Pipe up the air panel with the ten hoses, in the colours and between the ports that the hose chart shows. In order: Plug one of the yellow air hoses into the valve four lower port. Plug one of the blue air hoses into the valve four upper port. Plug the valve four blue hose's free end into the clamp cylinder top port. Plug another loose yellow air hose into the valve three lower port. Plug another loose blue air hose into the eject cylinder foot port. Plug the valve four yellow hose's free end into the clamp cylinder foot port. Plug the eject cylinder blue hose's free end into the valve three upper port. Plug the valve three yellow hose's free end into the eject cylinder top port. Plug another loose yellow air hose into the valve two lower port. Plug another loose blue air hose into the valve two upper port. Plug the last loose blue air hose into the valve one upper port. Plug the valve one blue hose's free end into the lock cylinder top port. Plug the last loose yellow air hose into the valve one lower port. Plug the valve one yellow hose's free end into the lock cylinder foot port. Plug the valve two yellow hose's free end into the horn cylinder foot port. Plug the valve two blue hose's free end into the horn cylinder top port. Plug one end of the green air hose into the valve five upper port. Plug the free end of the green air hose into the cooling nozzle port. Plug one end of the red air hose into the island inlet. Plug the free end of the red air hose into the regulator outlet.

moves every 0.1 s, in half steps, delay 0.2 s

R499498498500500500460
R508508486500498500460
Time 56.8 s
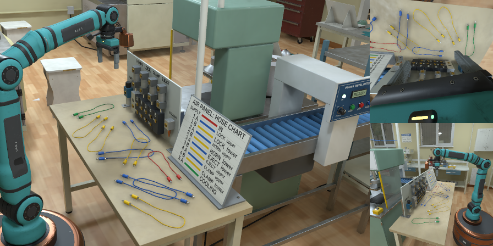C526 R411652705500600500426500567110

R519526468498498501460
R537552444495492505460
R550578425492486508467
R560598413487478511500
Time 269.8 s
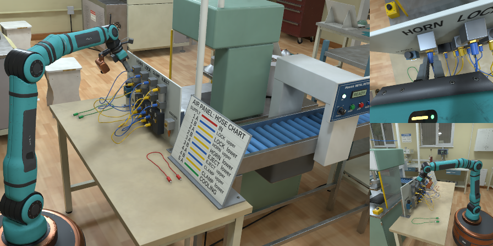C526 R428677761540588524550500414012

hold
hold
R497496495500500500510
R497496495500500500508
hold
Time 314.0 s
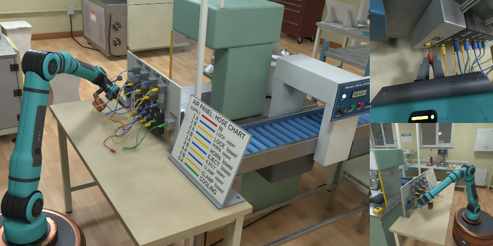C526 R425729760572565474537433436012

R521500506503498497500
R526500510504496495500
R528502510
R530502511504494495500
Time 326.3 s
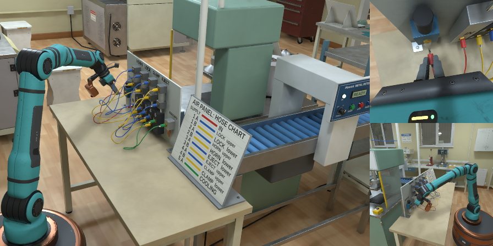C526 R409719783548586515550487414012

R517498507
R517498507501500498500
R517498507
R520500510501500496500
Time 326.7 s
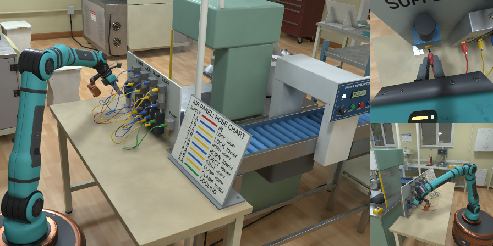C526 R412719784549586515550487414012

R524502511504500495500
R526502511504498493500
R529504514506498493500
R525504513
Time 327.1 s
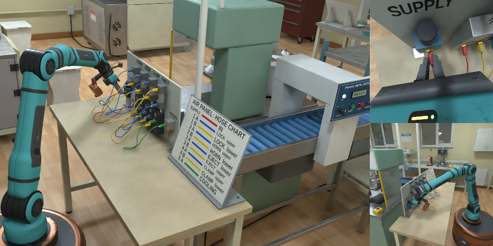C526 R414719786550585515549486414012

hold
R513502506503498497500
R502498501499498502500
R497496497499498504500
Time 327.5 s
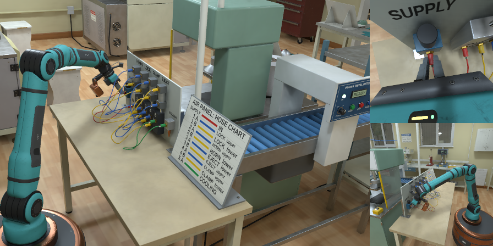C526 R415719786550586515549486414012

R495496495
R497496495
hold
hold
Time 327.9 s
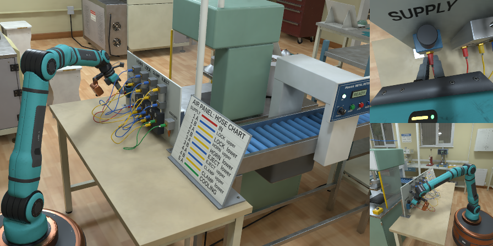C526 R415719786548587515550487414012

R499496496500502500510
R499496496500502500508
hold
hold
R493494494
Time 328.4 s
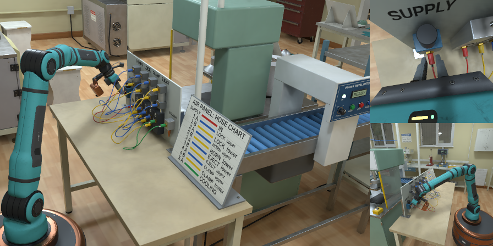C526 R414719786548586514550487414020

R479482488499502502500
R457464477501506504500
R437442466500514508500
R424426454499522510500
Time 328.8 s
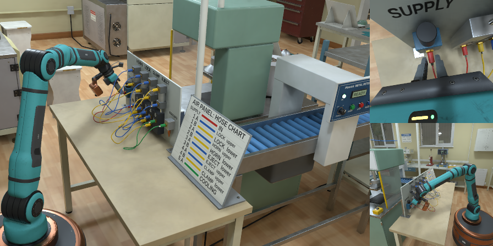C526 R412718785548587514549487414020

R415414447500528515500
R412408444500530515500
R410406442501530517500
R412410444501530517530
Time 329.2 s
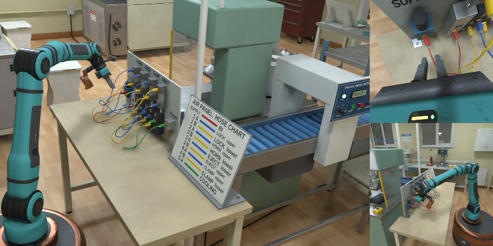C526 R399706777544590508538490408020

R421418449502526515500
R431430456501522513540
R446448464502516509540
R458464474501510504540
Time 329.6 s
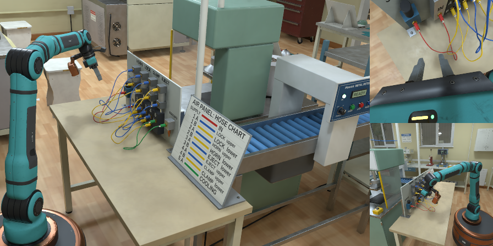C526 R384691768536593502523494403059

R476480483501504502523
hold
R499496496
hold
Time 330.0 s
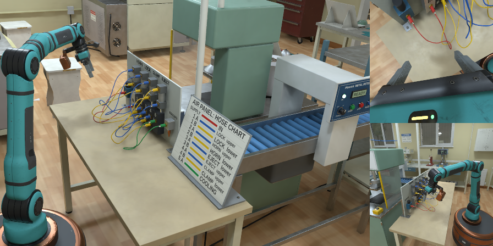C526 R377685764534594501518495402110

hold
hold
hold
hold
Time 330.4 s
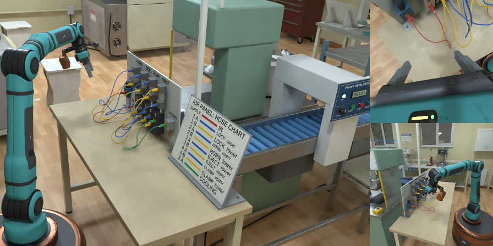C526 R377685764533594501518495402110

hold
hold
hold
hold
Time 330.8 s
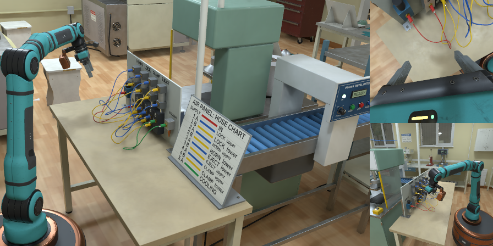C526 R377685764533594501518495402110

done
